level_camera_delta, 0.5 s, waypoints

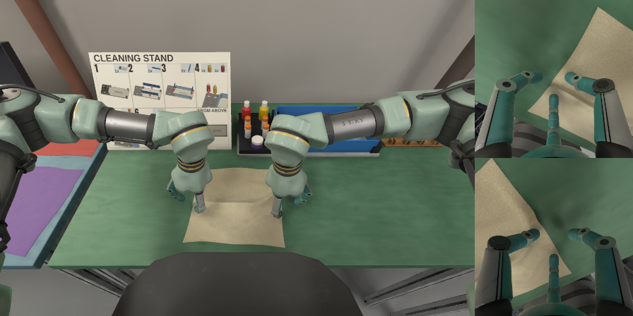R 126 513 300, 12 99 0, 49 -6 -87, 52, tips 0 -34 146, 29 17 147, -29 17 146. L -120 513 311, -12 99 0, 50 6 86, 42, tips 0 29 147, 25 -14 146, -25 -15 147. Base. Head 0 48. Camera 537, 0 75 67, 100 0 0

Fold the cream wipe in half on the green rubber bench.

R500508500t500501500i500500500m500500500 L500507500500500500499t500501499i500500500m500500500 B500500500 E500500
